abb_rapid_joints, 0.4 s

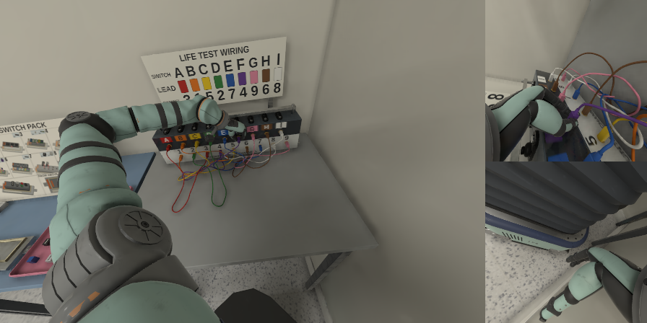R joints -16 13 -16 53 36 -22 -63, 57 -299 382, -21 -43 -88, 50 73 -47, 81, tips 13 -10 103, 18 89 104, 3 90 105. L joints 40 99 -40 100 -91 43 132, 520 456 959, 26 27 -93, -72 69 0, 1, tips 14 -30 104, 14 -48 105, 6 -38 52. Torso joints 219. Base. Head 41 37. Camera 136 56 1347, 51 52 -68, 65 -76 -10
T_ROB_R: MoveAbsJ [-15.6,13.2,-16.3,52.8,35.5,-22.1,-63.2], vmax, fine, tool0;
T_ROB_R: g_MoveTo 80.6;
T_ROB_R: Set_thumb [12.6,-10.4,103.3];
T_ROB_R: Set_index [17.8,89.0,104.3];
T_ROB_R: Set_middle [3.4,89.7,105.3];
T_ROB_L: MoveAbsJ [40.4,98.9,-40.1,100.0,-91.1,42.6,132.4], vmax, fine, tool0;
T_ROB_L: g_MoveTo 0.6;
T_ROB_L: Set_thumb [14.5,-29.9,103.8];
T_ROB_L: Set_index [14.3,-48.2,105.4];
T_ROB_L: Set_middle [5.6,-38.0,52.3];
Set_torso [218.8];
Set_base [0.0,0.0,0.0];
Set_head [40.8,36.7];

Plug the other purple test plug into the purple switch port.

T_ROB_R: MoveAbsJ [-15.7,13.1,-16.0,53.0,35.0,-22.4,-63.0], vmax, fine, tool0;
T_ROB_R: Set_thumb [12.6,-10.3,103.3];
T_ROB_R: Set_middle [3.4,89.6,105.3];
T_ROB_L: MoveAbsJ [41.3,97.0,-40.3,96.3,-91.0,44.2,129.1], vmax, fine, tool0;
T_ROB_L: g_MoveTo 0.0;
T_ROB_L: Set_thumb [18.1,-62.0,85.7];
T_ROB_L: Set_index [20.8,-16.1,85.3];
T_ROB_L: Set_middle [5.5,-37.9,52.0];
Set_base [-0.1,-0.1,0.0];
